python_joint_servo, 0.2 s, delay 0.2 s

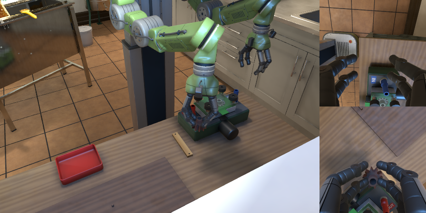R joints -8 10 63 38 125 128 -89, 619 -165 1042, 17 -14 -98, -66 -75 -1, 14, tips 19 -15 146, 18 15 147, -18 15 147, -18 -15 147. L joints 4 -34 87 63 67 -156 -115, 435 224 1030, 0 0 -100, 100 4 0, 59, tips 19 38 147, 18 -37 146, -18 -38 147, -18 38 146. Torso joints 807. Base. Camera 1087 -517 1548, -71 34 -61, 45 89 -3
right.servo_j([-0.132, 0.173, 1.099, 0.669, 2.183, 2.234, -1.561])
right.gripper.move(0.014)
right.move_thumb(0.019, -0.015, 0.146)
right.move_index(0.018, 0.015, 0.147)
right.move_middle(-0.018, 0.015, 0.147)
right.move_ring(-0.018, -0.015, 0.147)
left.servo_j([0.074, -0.593, 1.525, 1.091, 1.175, -2.725, -1.999])
left.gripper.move(0.059)
left.move_thumb(0.019, 0.038, 0.147)
left.move_index(0.018, -0.037, 0.146)
left.move_middle(-0.018, -0.038, 0.147)
left.move_ring(-0.018, 0.038, 0.146)
torso.move(0.807)
base.move(0.000, 0.000, 0.000)

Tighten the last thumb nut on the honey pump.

right.servo_j([0.049, -0.039, 1.203, 0.783, 2.223, 2.213, -1.721])
right.move_middle(-0.018, -0.001, 0.140)
right.move_ring(-0.018, 0.000, 0.140)
left.servo_j([0.106, -0.595, 1.523, 1.098, 1.166, -2.720, -1.999])
left.gripper.move(0.060)
left.move_index(0.018, -0.038, 0.146)
base.move(0.000, 0.000, 0.001)
